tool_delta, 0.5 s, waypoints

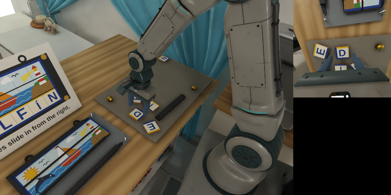R 18 571 529, 0 100 0, -79 0 62, 62. Camera 626, 6 70 72, 100 -9 0

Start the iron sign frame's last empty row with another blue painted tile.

R500501531499501501500
